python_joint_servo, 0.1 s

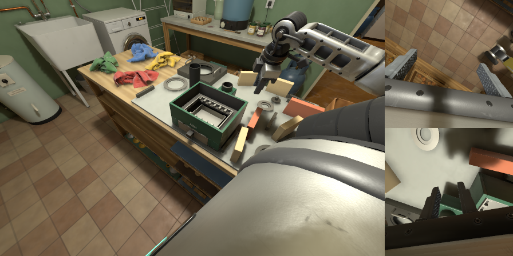R joints 123 107 -114 109 -105 92 -39, 313 -543 160, 15 -14 -98, -66 73 -20, 32. L joints -18 138 28 119 121 -61 167, 406 238 289, 26 0 -97, -84 -50 -23, 110. Torso joints 405. Base. Head -38 50. Camera 100 -48 474, 50 -40 -76, -62 -78 0
right.servo_j([2.147, 1.861, -1.990, 1.902, -1.825, 1.609, -0.688])
right.gripper.move(0.032)
left.servo_j([-0.312, 2.415, 0.495, 2.083, 2.104, -1.056, 2.909])
left.gripper.move(0.110)
torso.move(0.405)
base.move(0.000, 0.000, 0.000)
head.move(-0.672, 0.871)

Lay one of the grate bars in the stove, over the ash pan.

right.servo_j([2.139, 1.960, -1.917, 1.807, -1.834, 1.622, -0.718])
left.servo_j([-0.310, 2.416, 0.497, 2.081, 2.107, -1.060, 2.908])
torso.move(0.404)
